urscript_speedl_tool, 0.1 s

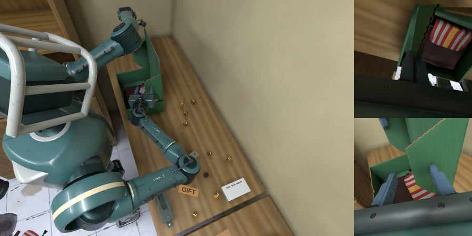R -102 746 628, 3 27 96, 100 -9 0, 61. L -181 711 867, 6 100 2, 44 0 -90, 2. Base. Camera 965, 7 85 53, 100 -8 0

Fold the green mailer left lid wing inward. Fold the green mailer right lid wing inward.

speedl(in_tool([-0.002, -0.014, 0.008, 0.00, 0.00, 0.00]), a=5) # right
rq_move(115) # right
speedl(in_tool([-0.014, -0.002, 0.010, -0.01, 0.09, 0.03]), a=5) # left
rq_move(247) # left
set_base([0.000, 0.000, 0.00])
